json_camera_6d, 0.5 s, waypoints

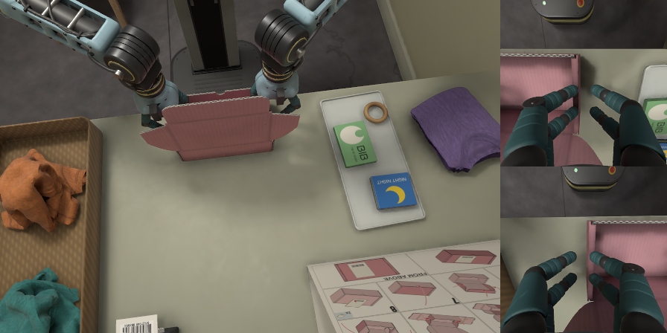R -180 -107 727, 4 33 94, 99 -13 0, 17, tips 18 -17 131, 19 16 130, -19 16 130, -19 -18 132. L 54 -135 731, 1 33 94, 99 -12 3, 16, tips 19 17 131, 19 -15 130, -19 -16 130, -19 17 131. Base. Camera 1507, -2 -33 -94
{"right": {"position": [-0.180, -0.107, 0.727], "rotation": [-0.123, -0.936, 0.329, 0.992, -0.129, 0.003], "gripper": 0.017, "thumb": [0.018, -0.017, 0.131], "index": [0.019, 0.016, 0.130], "middle": [-0.019, 0.016, 0.130], "ring": [-0.019, -0.018, 0.132]}, "left": {"position": [0.054, -0.135, 0.731], "rotation": [-0.118, -0.936, 0.332, 0.993, -0.115, 0.029], "gripper": 0.016, "thumb": [0.019, 0.017, 0.131], "index": [0.019, -0.015, 0.130], "middle": [-0.019, -0.016, 0.130], "ring": [-0.019, 0.017, 0.131]}, "base": [0.000, 0.000, 0.000]}

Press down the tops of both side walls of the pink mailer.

{"right": {"position": [-0.206, -0.121, 0.689], "rotation": [-0.122, -0.939, 0.323, 0.992, -0.124, 0.015], "gripper": 0.037, "thumb": [0.018, -0.023, 0.132], "index": [0.019, 0.028, 0.132], "middle": [-0.019, 0.028, 0.132], "ring": [-0.019, -0.023, 0.132]}, "left": {"position": [0.086, -0.150, 0.700], "rotation": [-0.119, -0.937, 0.329, 0.993, -0.120, 0.015], "gripper": 0.112, "thumb": [0.019, 0.058, 0.132], "index": [0.019, -0.071, 0.127], "middle": [-0.019, -0.071, 0.127], "ring": [-0.019, 0.059, 0.131]}, "base": [0.000, 0.000, 0.000]}
